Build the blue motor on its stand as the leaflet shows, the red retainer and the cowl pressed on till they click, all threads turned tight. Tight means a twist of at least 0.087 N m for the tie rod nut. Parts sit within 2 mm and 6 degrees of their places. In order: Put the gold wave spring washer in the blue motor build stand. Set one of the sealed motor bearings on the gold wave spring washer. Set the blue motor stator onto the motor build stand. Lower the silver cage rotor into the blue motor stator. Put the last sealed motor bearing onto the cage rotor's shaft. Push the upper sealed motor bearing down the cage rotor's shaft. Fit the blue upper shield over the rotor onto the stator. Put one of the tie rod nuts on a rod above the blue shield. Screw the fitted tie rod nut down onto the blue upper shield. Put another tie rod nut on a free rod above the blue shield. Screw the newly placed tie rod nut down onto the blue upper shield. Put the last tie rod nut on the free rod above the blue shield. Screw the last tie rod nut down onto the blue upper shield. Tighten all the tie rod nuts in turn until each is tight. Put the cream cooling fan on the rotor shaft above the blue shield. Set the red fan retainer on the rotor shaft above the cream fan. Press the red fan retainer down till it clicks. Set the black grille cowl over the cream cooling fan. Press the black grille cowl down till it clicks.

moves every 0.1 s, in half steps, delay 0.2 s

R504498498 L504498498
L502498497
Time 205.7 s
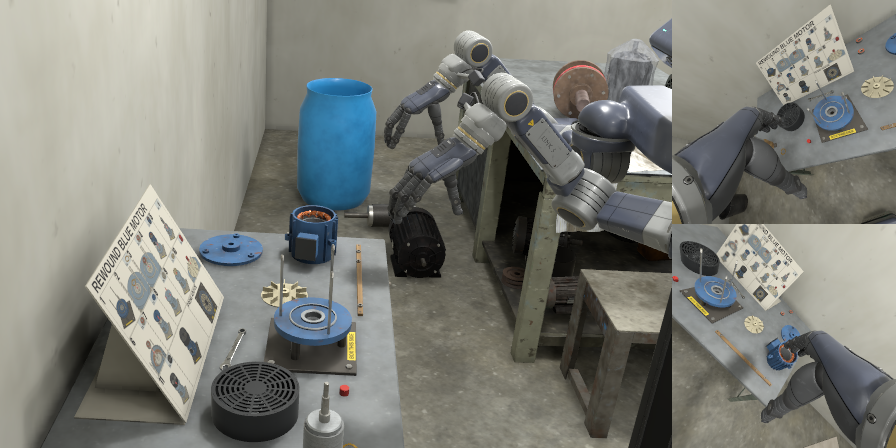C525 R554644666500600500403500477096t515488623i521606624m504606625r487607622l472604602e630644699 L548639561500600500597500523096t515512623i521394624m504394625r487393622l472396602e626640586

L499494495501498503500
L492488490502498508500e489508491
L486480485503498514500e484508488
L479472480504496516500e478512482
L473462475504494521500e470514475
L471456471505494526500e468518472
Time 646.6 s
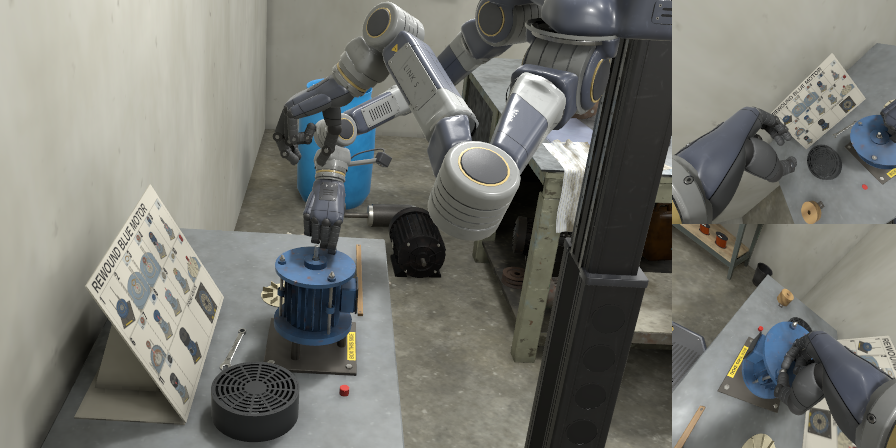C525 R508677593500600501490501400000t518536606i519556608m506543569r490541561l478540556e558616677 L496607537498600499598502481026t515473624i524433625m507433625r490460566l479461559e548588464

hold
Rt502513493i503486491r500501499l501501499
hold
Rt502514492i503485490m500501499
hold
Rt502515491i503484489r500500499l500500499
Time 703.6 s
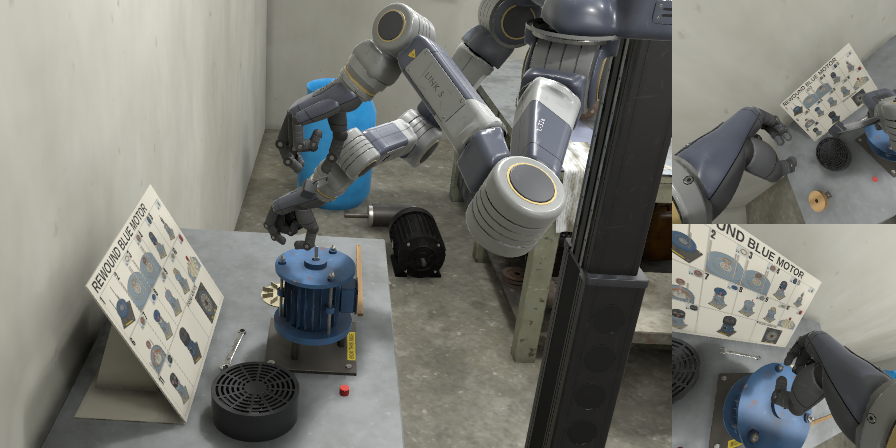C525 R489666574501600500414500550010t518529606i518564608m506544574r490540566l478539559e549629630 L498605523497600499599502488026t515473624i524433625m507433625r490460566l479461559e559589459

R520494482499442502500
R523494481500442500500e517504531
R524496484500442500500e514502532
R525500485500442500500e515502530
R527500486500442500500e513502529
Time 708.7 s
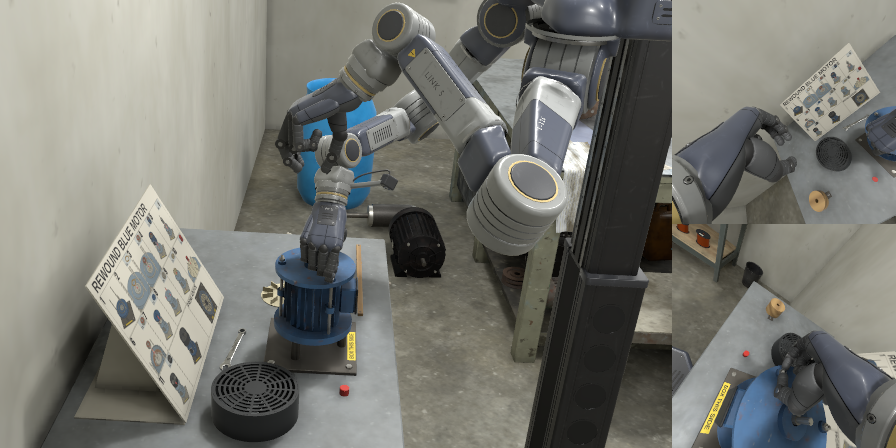C525 R508677565500600500483500401000t518535606i518556608m506544569r490541561l479540556e552626656 L498605523497600499599502488026t515473624i524433625m507433625r490460566l479461559e559589459

Rt501512493i501487492m500500499
hold
Rt501513492i501486491r500501499l501500499
hold
Rt502515491i502485490m500500499
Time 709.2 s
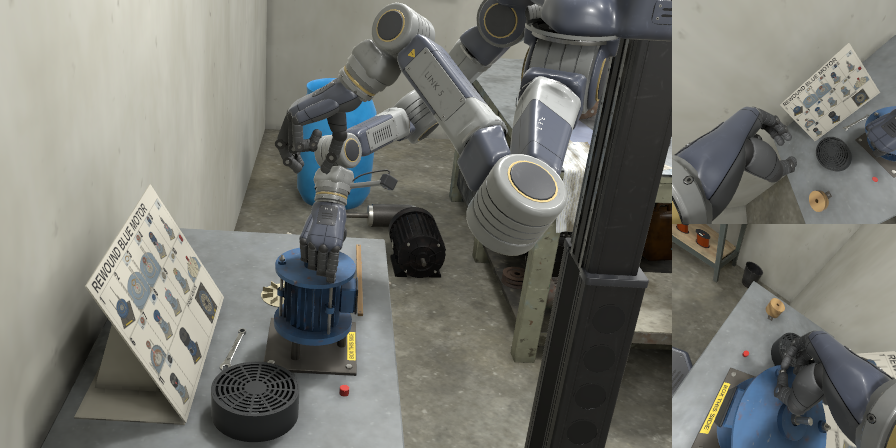C525 R508677565500600500483500401000t518536606i520556608m506544568r490541561l478540555e552625656 L498605523497600499599502488026t515473624i524433625m507433625r490460566l479461559e559589459

hold
R502500504500508500500t503516491i503484489m500500499r500500499l500501499
R502502504500522500500
R502502504500530500500t503517490i504483488m500500499
R502502504500534500500
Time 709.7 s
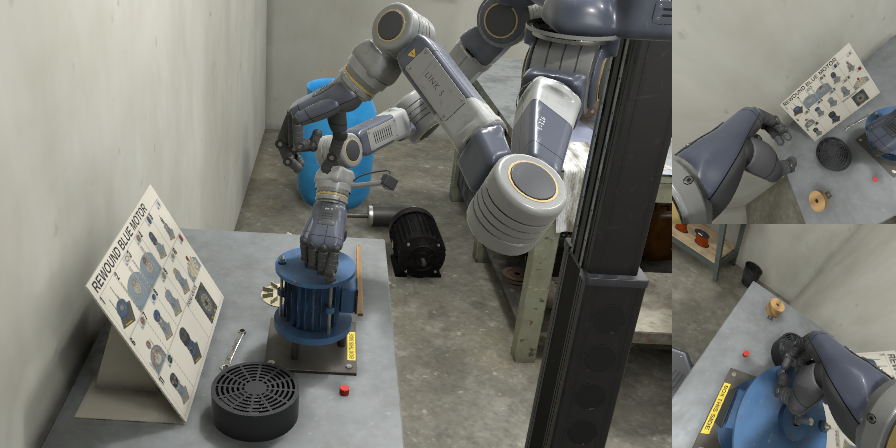C525 R508677565500600500481500402000t517536606i519556608m506544567r490542560l479540554e553626656 L498605523497600499599502488026t515473624i524433625m507433625r490460566l479461559e559589459

R502500504500536500500t503518489i504482487
R502500504500536500500
R502500504500534500500t503519488i504481486m500500499r500501499
R501500505499534502500
R501500505499536502500t504520487i505480485l500500499
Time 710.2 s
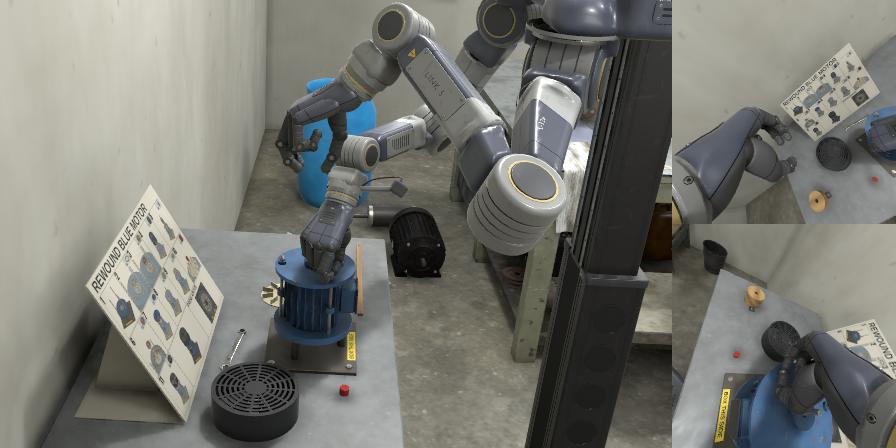C525 R508677565501600500452500413000t517536606i519556608m506544566r490542559l478541553e562632654 L498605523497600499599502488026t515473624i524433625m507433625r490460566l479461559e559589459

R502500504500536500500
R502500504500534500500t504521486i505479484m500501499r500500499e528512477
R501500505500534500500
R503500507500534500500t504522485i505478483
R504500505500534500500t505523484i506478482m500500499
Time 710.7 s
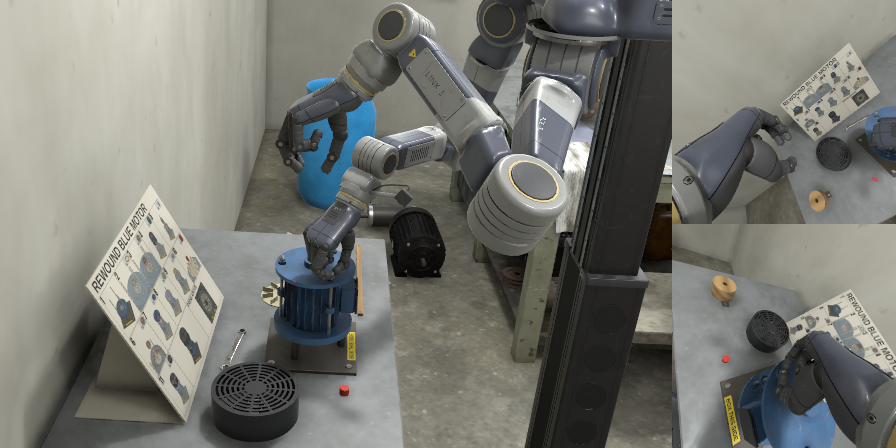C525 R508677565500600499426500433000t517536606i518556609m506544565r490542558l478541552e573637647 L498605523497600499599502488026t515473624i524433625m507433625r490460566l479461559e559589459

R504500505500534500500
R504500505500534500500t505524483i506477481r499501499l500501499 L504498505
R504500505500536500500
R504502505500536500500t506524482i506476480
R503502507500526500500
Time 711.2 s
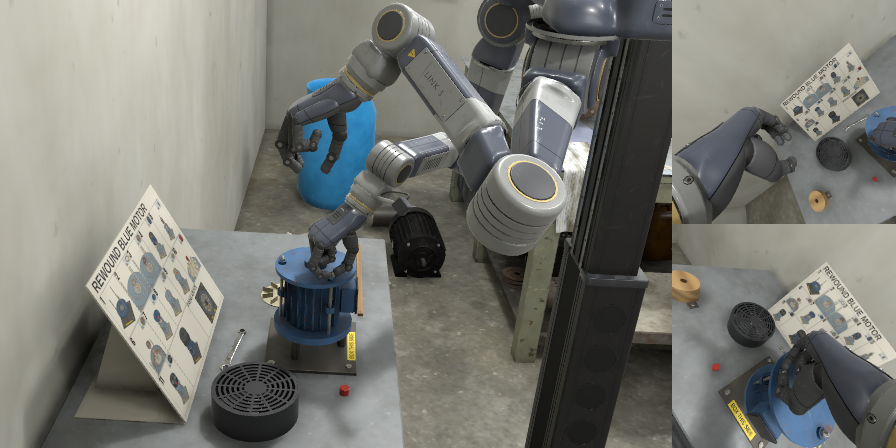C525 R508677566500600499408499460000t516536606i519556609m506545564r490543557l478541552e578639641 L498605523498600499599502488026t515473624i524433625m507433625r490460566l479461559e559589459

R503502507501512498500
Rt507525481i506475479m500500499r500500499
R503502507500502500500
hold
hold
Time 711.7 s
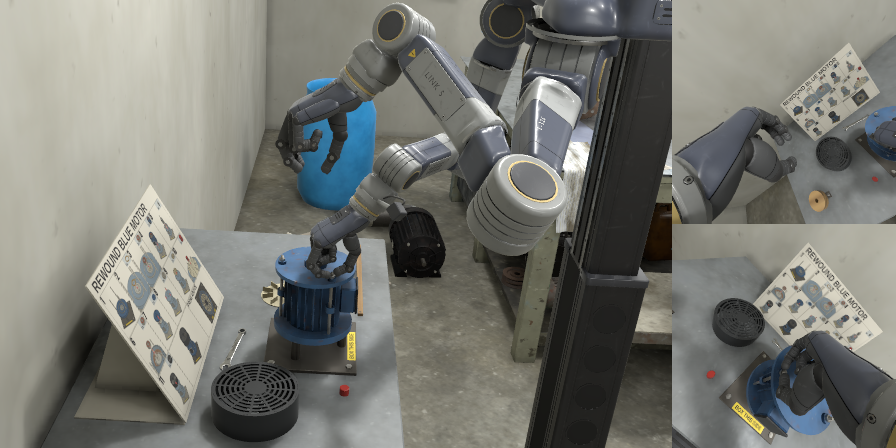C525 R508677565500600499403500478000t515536607i519556609m506545564r489543557l478542551e575639639 L498605523497600499599502488026t515473624i524433625m507433625r490460566l479461559e559589459

R502498504500500500500
hold
hold
hold
Rt505517489i503483488
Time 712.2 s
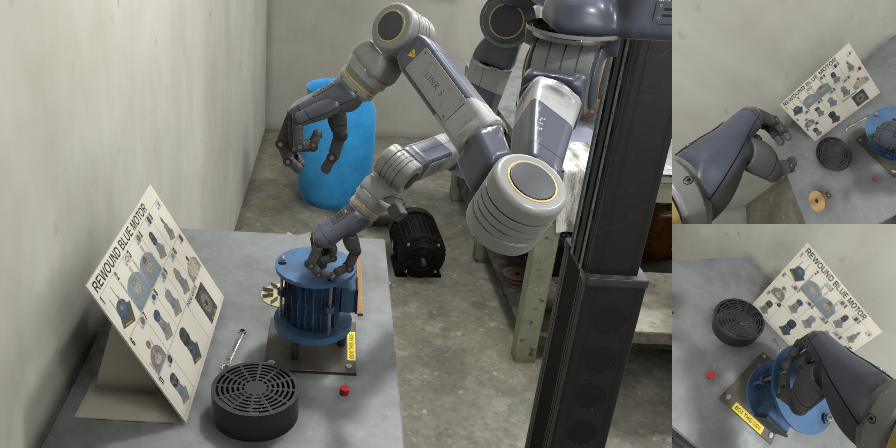C525 R508677565499600499402499478000t515536607i519556609m507545563r490543556l478542551e575639639 L498605523497600499599502488026t515473624i524433625m507433625r490460566l479461559e559589459

Rt501503499i500497499
Rt500499500i500501500
Rt500497500i500503500
Rt500495500i500504500
Rt500493501i499508500m500499502r500499502l500499501
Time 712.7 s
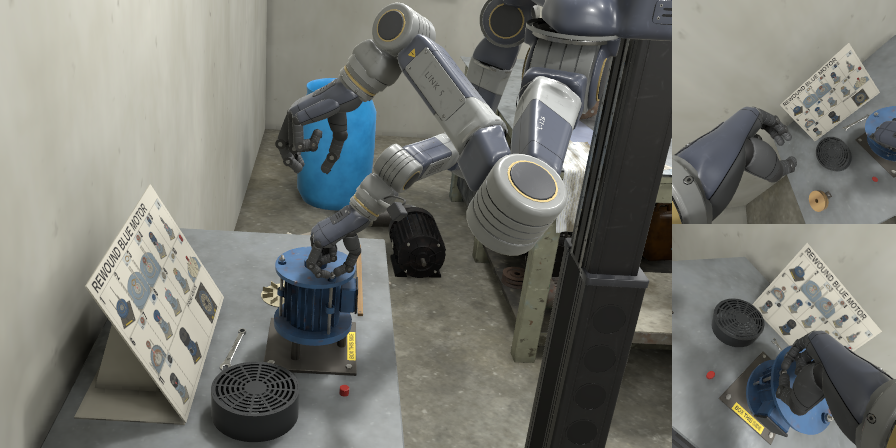C525 R508677566499600499402499478000t515536607i519556609m507545563r490543556l478542551e575639639 L498605523497600499599502488026t515473624i524433625m507433625r490460566l479461559e559589459

R503500499t502496500i499506499m500499506r500497503l501498503
Ri499503499m500499508r500498506l501498506
Rm500499507r500500504l500499504
Rt501501499m500500505r500500503l500500502
Rm500500504r500500502l500500502
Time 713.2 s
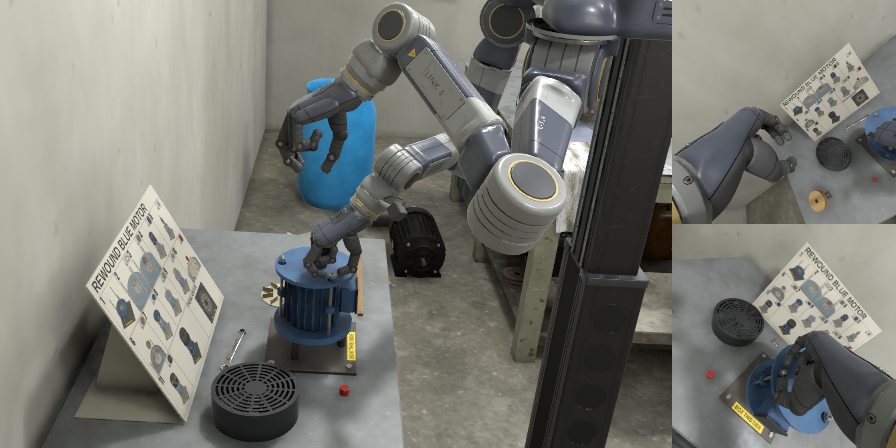C525 R509677566499600499402499478009t516529607i518564609m507544566r490541558l478540553e575639639 L498605524497600499599502488026t515473624i524433625m507433625r490460566l479461559e559589459

Rr500500502
Rr500500502
Rr500500502l501500501
Rr500500502l501500501
R502490504t500499500i500501499
R504470509501502498500r500499501l500500501
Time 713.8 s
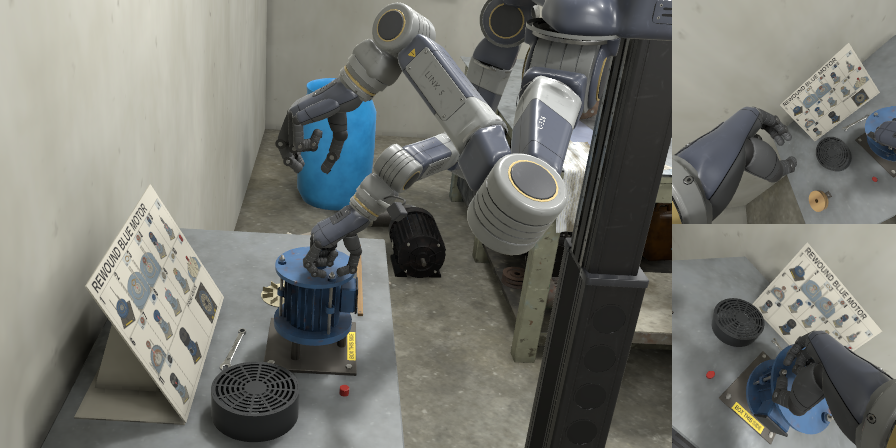C525 R508677566499600499402499478008t517531606i518564608m507543574r490541564l478540558e575639639 L498605523497600499599502488026t515473624i524433625m507433625r490460566l479461559e559589459

R507452523
R519442546500506500500
R526446569500510500500
R523464579500512500500
R514488583502514501500e625492419
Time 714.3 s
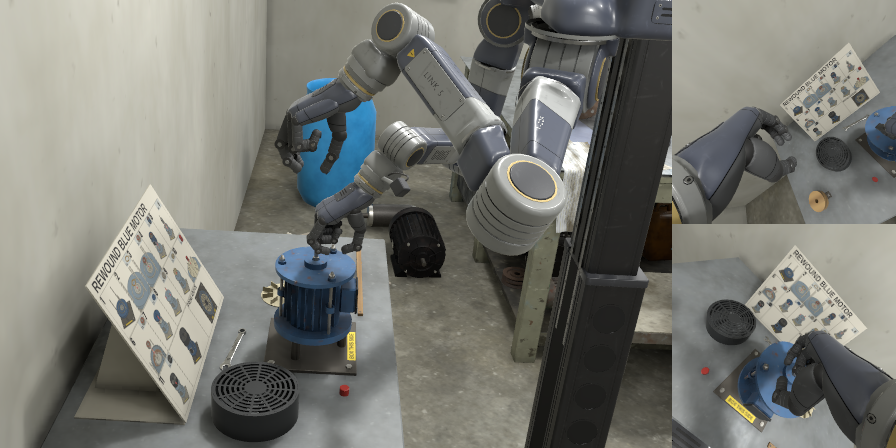C525 R511666573500600499402500482009t517530606i518565607m507543574r490540566l478540559e580639639 L498605523498600499599502488026t515473624i524433625m507433625r490460566l479461559e559589459

R498518578503500499500e583486440
R481544568503482499500
R477548547502482501500
R487542525502488501500
R497526510500492500500
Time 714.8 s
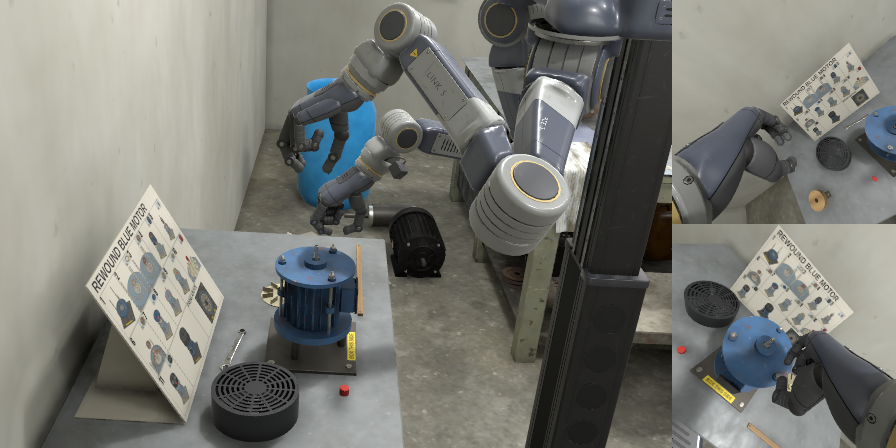C525 R510669592501600500402501480009t517530606i518565607m507543574r490540566l478540559e606638622 L499605523497600499599503488026t515473624i524433625m507433625r490460566l479461559e559589459

R503514502
hold
hold
hold
hold
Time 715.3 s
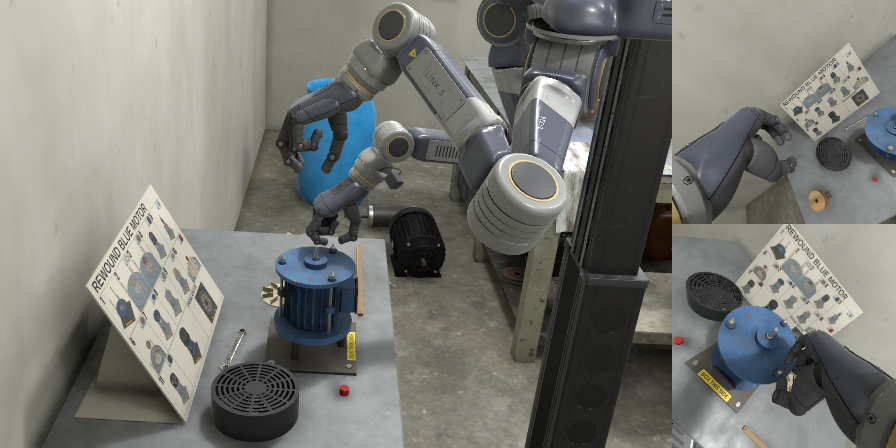C525 R509674594501600500403501475009t517530606i518565607m507543574r490540566l478540559e608638621 L498605523497600499599502488026t515473624i524433625m507433625r490460566l479461559e559589459

hold
hold
R502504501499500502500t500501500i500499500
R502508501t501504499i501496499m500500498r500501499l501500499
R503510499499498502500t500502500i500498500m500501500r500501500l501500500
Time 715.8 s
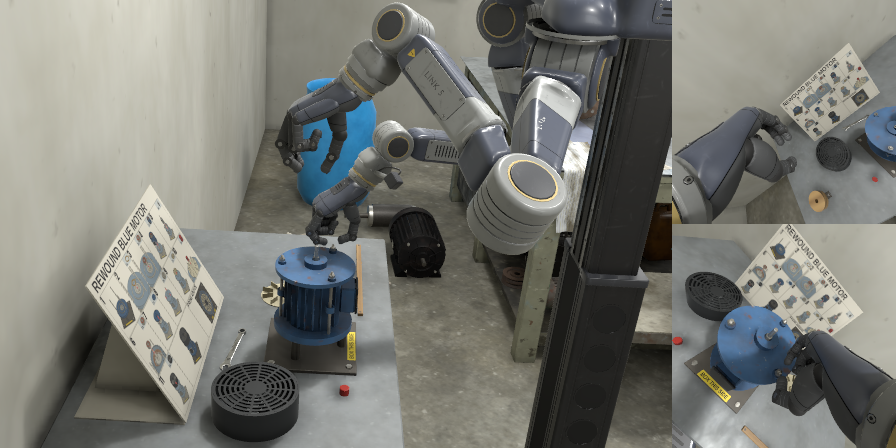C525 R509674594500600500403500475009t517530606i518565607m507543574r490540566l478540559e607638621 L498605524497600499599502488026t515473624i524433625m507433625r490460566l479461559e559589459

R500510500t501505498i501495498m500500498r500501498l501500498
R502506501500498500500t500498501i499501501m500500501r500500501l500499501
hold
hold
hold
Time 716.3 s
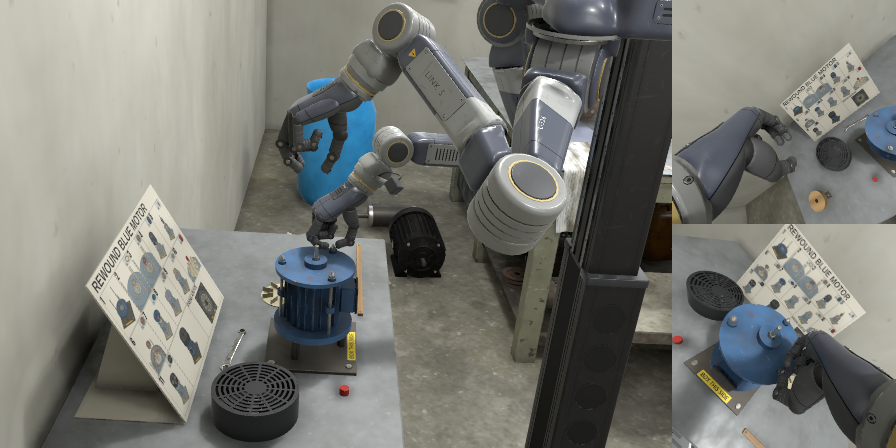C525 R509677594500600500403500474003t518534605i518561606m507543573r490541565l479539558e608637621 L498605523497600499599502488026t515473624i524433625m507433625r490460566l479461559e559589459

Rt500505500i501495500
Rt500505500
Ri501495500
Rt500502500i500495500
Ri500495500
Rt500496500i501495500
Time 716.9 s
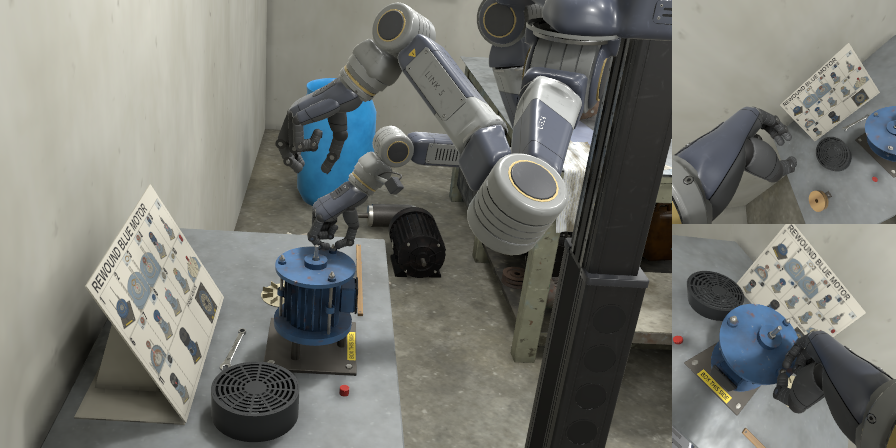C525 R509677594500600500403500474001t518535606i519558608m507543574r490540566l478539560e608637621 L498605523497600499599502488026t515473624i524433625m507433625r490460566l479461559e559589459

Rt500498499i500499499
Rt501509495i502491494m500500499r500500498l500501498
Rt503520488i504483486m500500497r500500497l501500497
Rt504525483i506477481l501501497
Rm500500497r500500497l501501497
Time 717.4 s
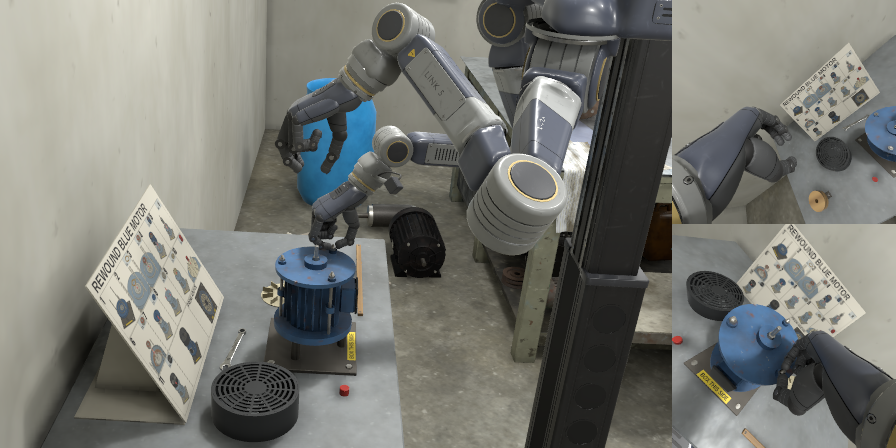C525 R508677594500600500403500474000t518534606i519555608m507543574r490540566l478539560e608638621 L498605523498600499599502488026t515473624i524433625m507433625r490460566l479461559e559589459

Rt503526482i506475480m500500497r500500497
Ri506475479m500500497l500500498
Rm500500497r500500497l500500498
Rm500500497l500500498
hold
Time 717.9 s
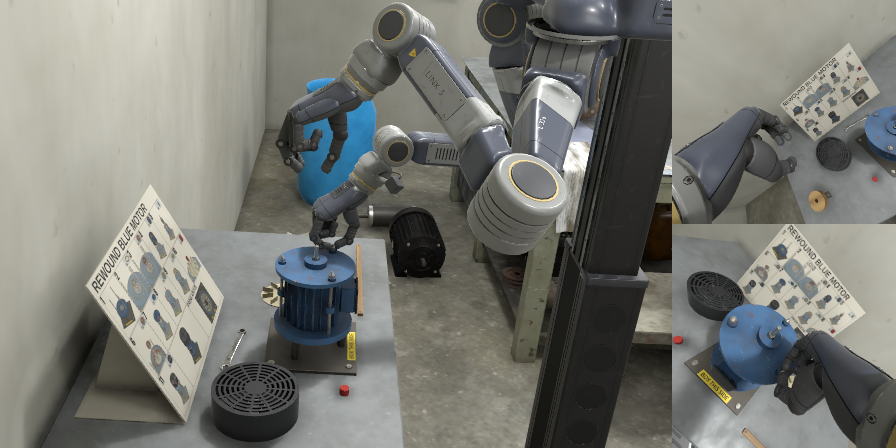C525 R509676594500600500403500474000t518536606i519556609m507543570r490540562l479540555e608637621 L498605523497600499599502488026t515473624i524433625m507433625r490460566l479461559e559589459

Rm500500497r500501497l500501498
hold
hold
Rm500501498r500501499l500501499
hold
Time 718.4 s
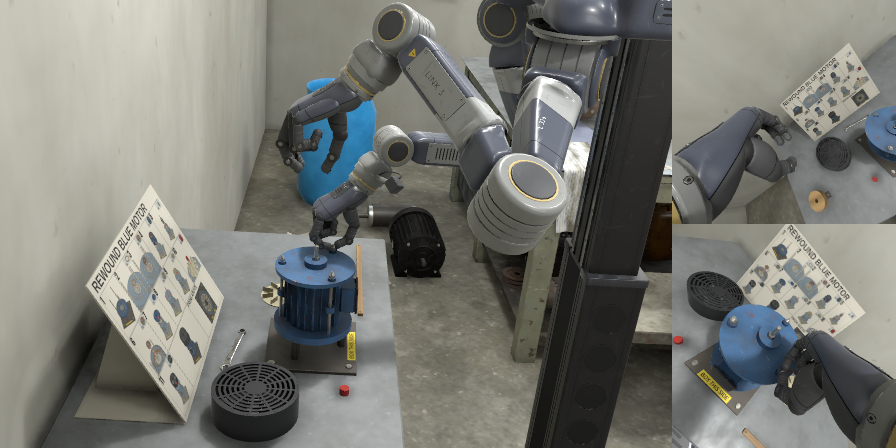C525 R509676594500600500403500474000t518536607i519556609m507544565r490541557l478541552e608637621 L498605523497600499599502488026t515473624i524433625m507433625r490460566l479461559e559589459

hold
Ri506475478m500501499r499501499
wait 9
R502502501500512500500
R502502501500524500500
R502502501500528500500
R503502502500530500500
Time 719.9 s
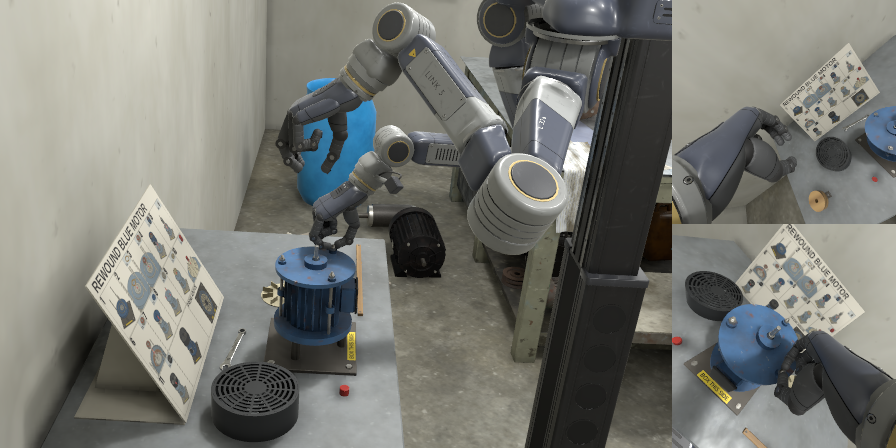C525 R509676594500600500403500478000t517536607i519556609m507545562r489542556l478542551e608637621 L498605523497600499599502488026t515473624i524433625m507433625r490460566l479461559e559589459

R502502504500530500500
R502502504500528500500
R503502502500528500500e495500492
R503502502500528500500
R501500503500518500500
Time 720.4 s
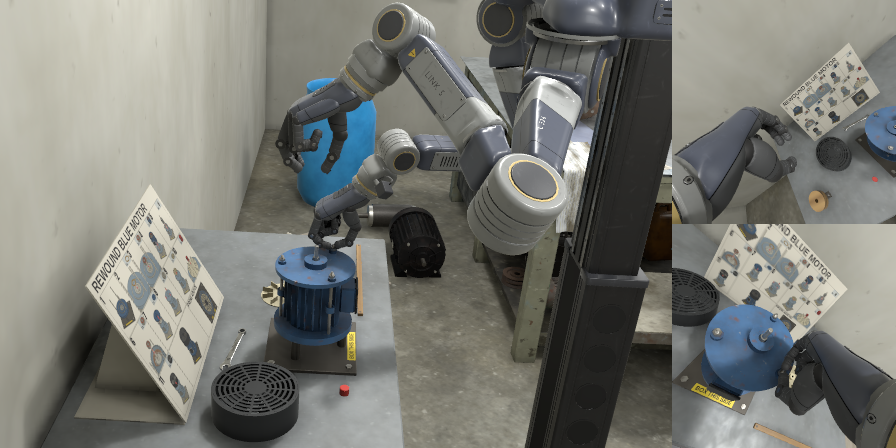C525 R509676594500600500400500504000t516536607i519556609m507545562r489542556l478542551e609637620 L498605523497600499599502488026t515473624i524433625m507433625r490460566l479461559e559589459

hold
hold
hold
R502502501500516500500
R503502502500532500500
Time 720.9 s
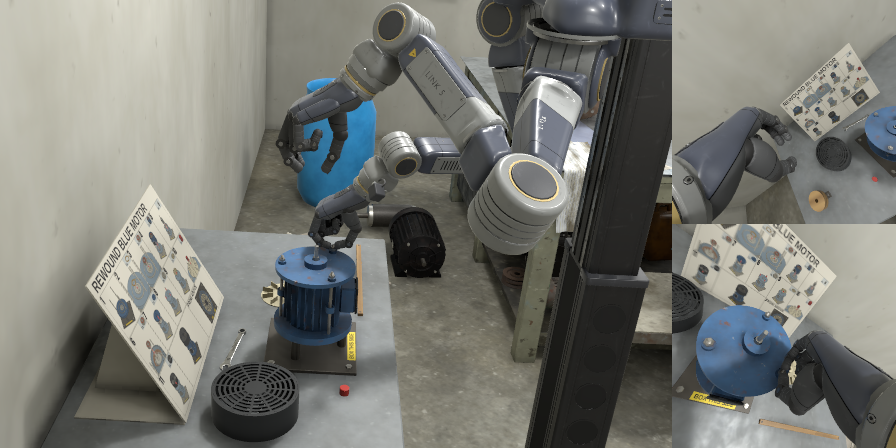C525 R509676594500600500401500517000t516536607i519556609m507545562r489542556l478542551e607637619 L498605523497600499599502488026t515473624i524433625m507433625r490460566l479461559e559589459

R503502502500536500500
R502502501500534500500
R502502501500522500500
hold
hold
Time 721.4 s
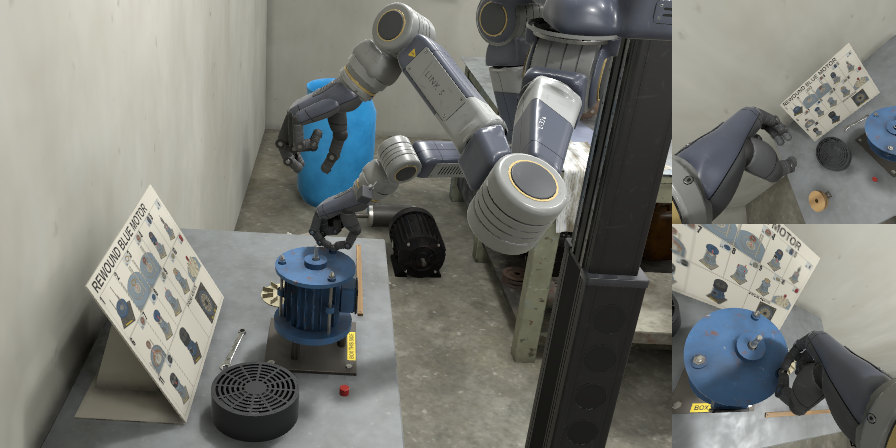C525 R509676594500600500407500538000t516536607i519556609m507545562r489542556l478542551e603639620 L498605523497600499599502488026t515473624i524433625m507433625r490460566l479461559e559589459

hold
hold
hold
hold
Rt506525481r500501500
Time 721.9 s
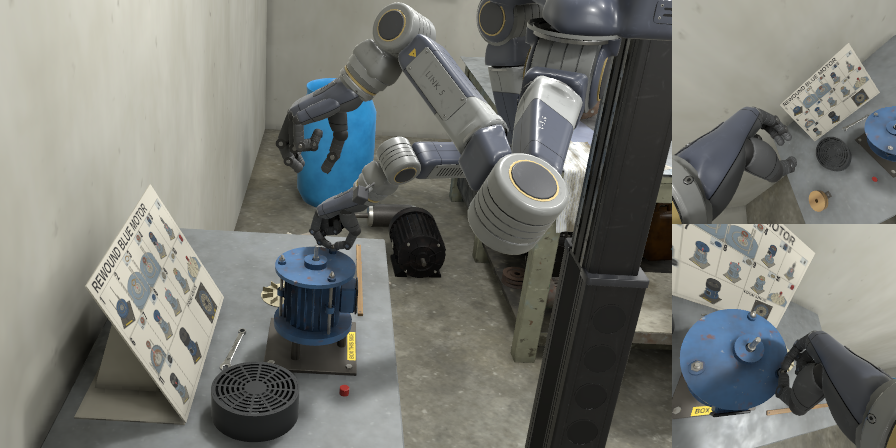C525 R509676594500600500410499543000t516536607i519556609m507545562r489542556l478542551e602639619 L498605523497600499599502488026t515473624i524433625m507433625r490460566l479461559e559589459

hold
hold
hold
hold
hold
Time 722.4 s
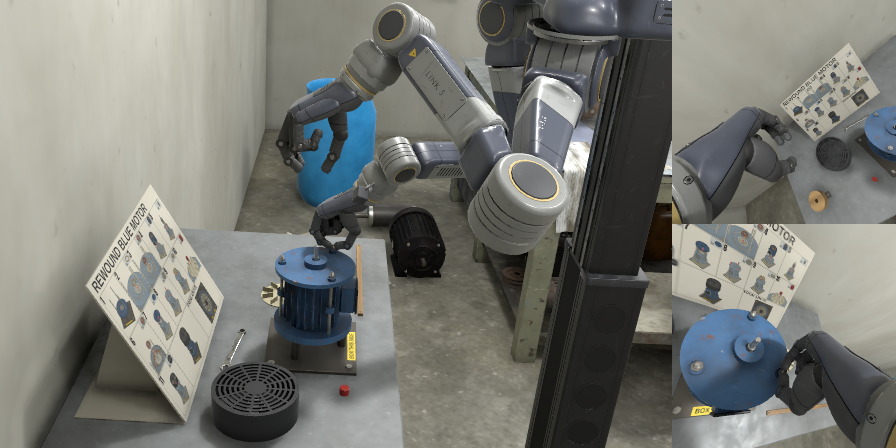C525 R509676594500600500410500543000t516536607i519556609m507545562r490543556l478542551e602639619 L498605523497600499599502488026t515473624i524433625m507433625r490460566l479461559e559589459

hold
hold
hold
hold
hold
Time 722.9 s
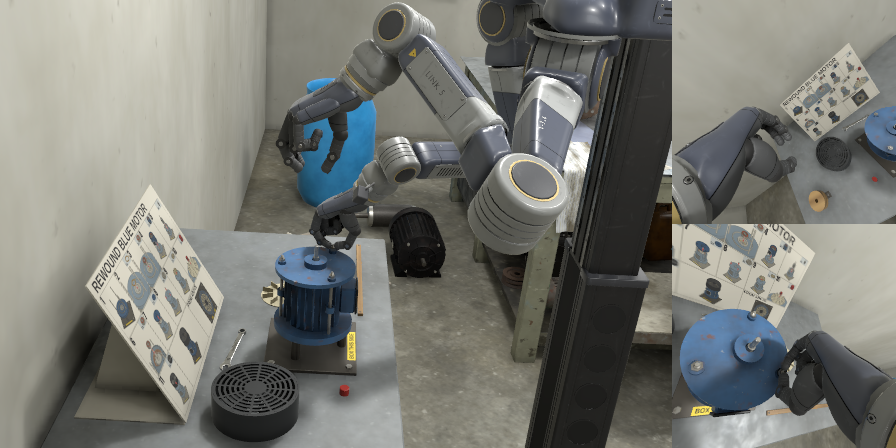C525 R509676594500600500410500543000t516536607i519556609m507545562r490543556l478542551e602639619 L498605523497600499599502488026t515473624i524433625m507433625r490460566l479461559e559589459

hold
hold
hold
hold
hold
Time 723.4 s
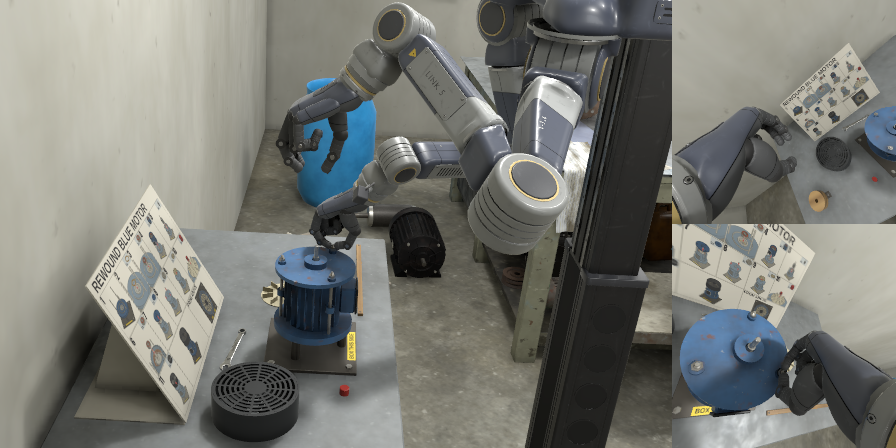C525 R509676594500600500410500543000t516536607i519556609m507545562r490543556l478542551e602639619 L498605523497600499599502488026t515473624i524433625m507433625r490460566l479461559e559589459

hold
hold
hold
hold
hold
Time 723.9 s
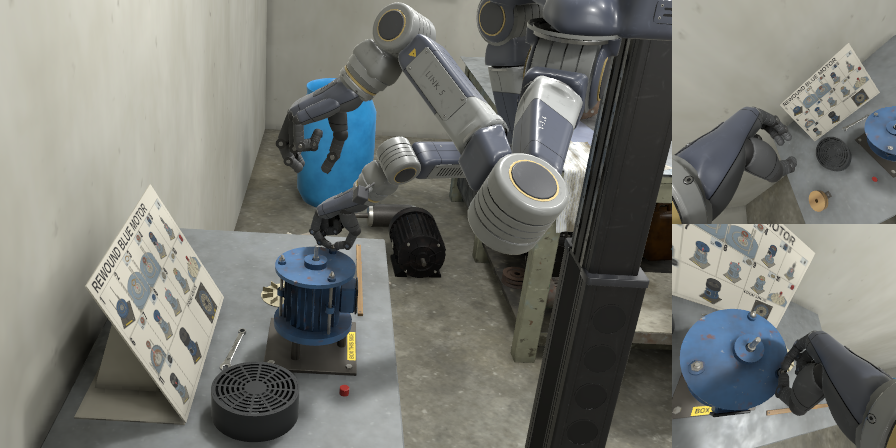C525 R509676594500600500410500543000t516536607i519556609m507545562r490543556l478542551e602639619 L498605523497600499599502488026t515473624i524433625m507433625r490460566l479461559e559589459

hold
hold
hold
hold
hold
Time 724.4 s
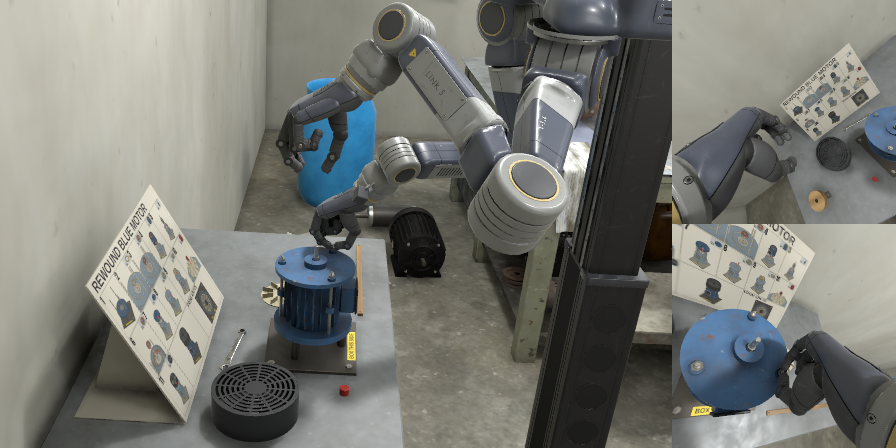C525 R509676594500600500410500543000t516536607i519556609m507545562r490543556l478542551e602639619 L498605523497600499599502488026t515473624i524433625m507433625r490460566l479461559e559589459

Rt507525481i506475479
hold
hold
hold
R502502501500502500500
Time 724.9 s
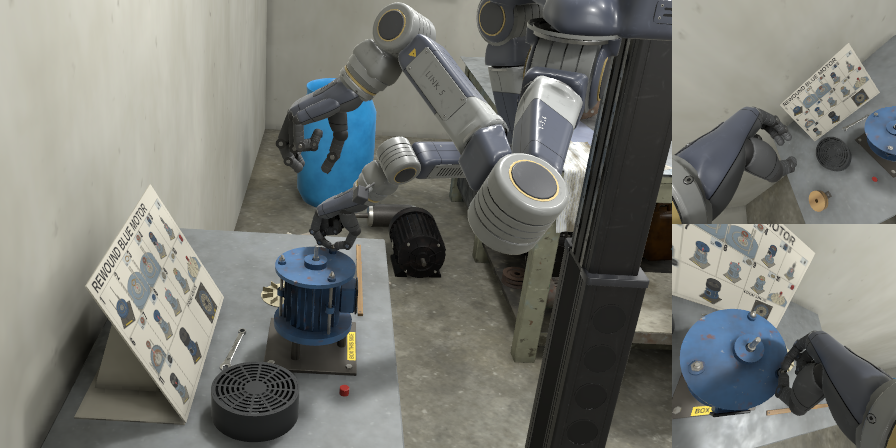C525 R509676594500600500410500543000t516536607i519556609m507545562r490543556l478542551e602639619 L498605523497600499599502488026t515473624i524433625m507433625r490460566l479461559e559589459

hold
hold
hold
hold
hold
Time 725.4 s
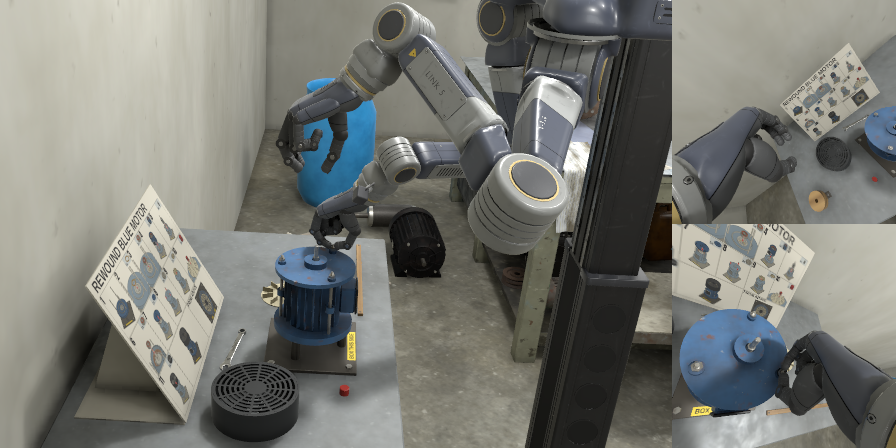C525 R509676594500600500410499543000t516536607i519556609m507545562r490543556l478542551e602639619 L498605524497600499599502488026t515473624i524433625m507433625r490460566l479461559e559589459

hold
hold
hold
hold
hold
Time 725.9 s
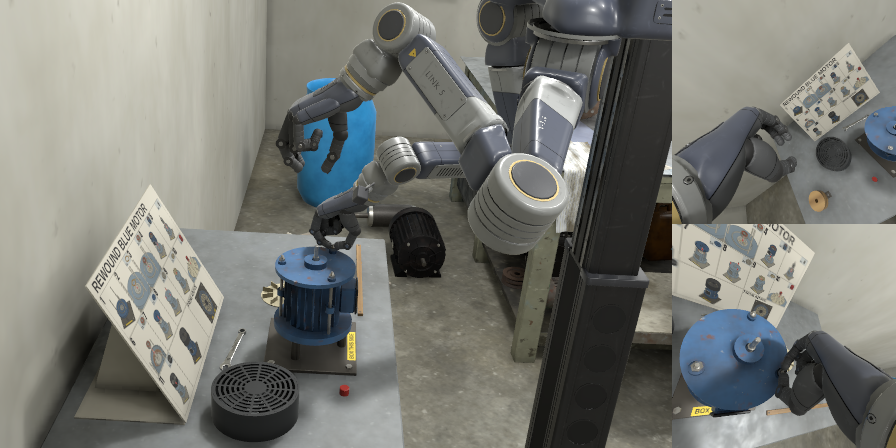C525 R509676594500600500410499543000t516536607i519556609m507545562r490543556l478542551e602639619 L498605524497600499599502488026t515473624i524433625m507433625r490460566l479461559e559589459

hold
hold
hold
hold
hold
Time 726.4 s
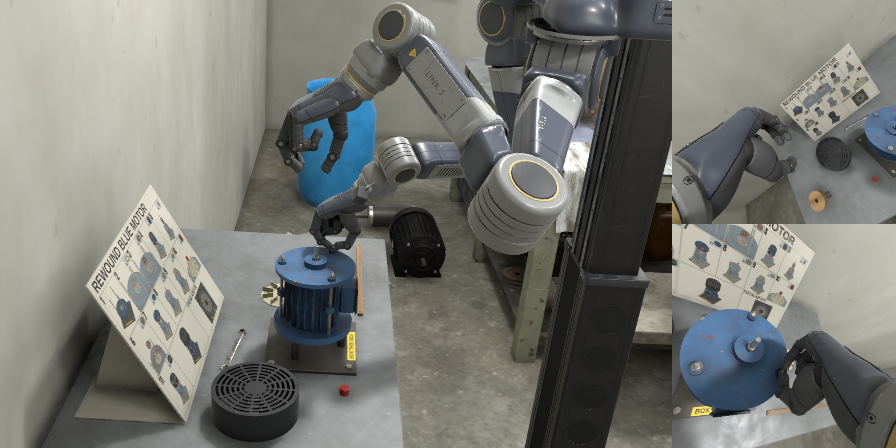C525 R509676594500600500410499543000t516536607i519556609m507545562r490543556l478542551e602639619 L498605524497600499599502488026t515473624i524433625m507433625r490460566l479461559e559589459

hold
hold
hold
Rt508526480
hold
hold
